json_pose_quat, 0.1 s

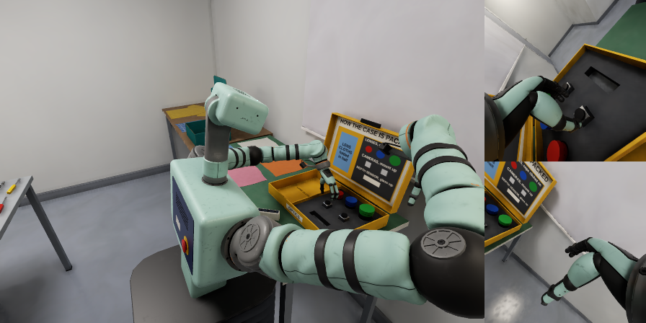R 485 -283 1181, 0 0 -100, 100 0 0, 81, tips 13 -10 103, 18 89 104, 3 90 105. L 592 126 899, 2 -5 -100, 1 100 -5, 48, tips 13 -9 105, 18 -70 105, 3 -70 106. Base. Camera -116 -555 1556, 36 81 -46, 90 -43 -4
{"right": {"position": [0.485, -0.283, 1.181], "rotation": [0.002, -0.707, -0.707, 0.000], "gripper": 0.081, "thumb": [0.013, -0.010, 0.103], "index": [0.018, 0.089, 0.104], "middle": [0.003, 0.090, 0.105]}, "left": {"position": [0.592, 0.126, 0.899], "rotation": [0.010, 0.005, 1.000, -0.023], "gripper": 0.048, "thumb": [0.013, -0.009, 0.105], "index": [0.018, -0.070, 0.105], "middle": [0.003, -0.070, 0.106]}, "base": [0.000, 0.000, 0.000]}

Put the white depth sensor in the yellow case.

{"right": {"position": [0.484, -0.283, 1.181], "rotation": [0.001, -0.707, -0.707, 0.000]}, "left": {"position": [0.563, 0.136, 0.914], "rotation": [0.008, 0.045, 0.999, -0.023]}}
